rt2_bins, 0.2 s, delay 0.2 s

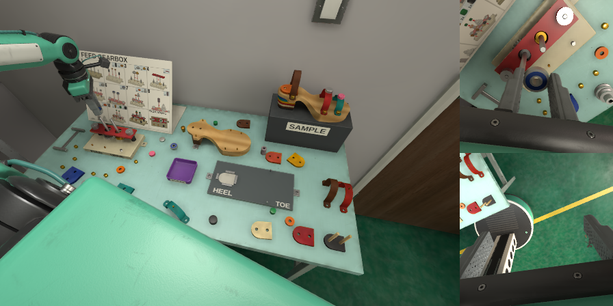R 495 -413 522, 0 0 -100, 0 -100 0, 110. L 419 710 178, 0 0 -100, -67 -74 0, 29. Base. Head 27 52. Camera 120 35 659, 55 28 -79, 46 -89 0

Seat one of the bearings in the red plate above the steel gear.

0 128 128 128 128 128 128 0 128 129 120 128 128 128 255 128 128 128 128 128
